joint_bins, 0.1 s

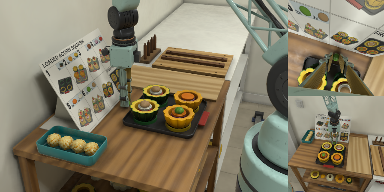R joints 57 48 112 0 21 -42, 418 -604 38, 0 0 -100, -27 -96 0, 29. Torso joints 228. Base. Camera 424 618 713, -6 -88 -48, -100 7 0

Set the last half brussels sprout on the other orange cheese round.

129 123 130 128 131 127 40 128 128 128 128
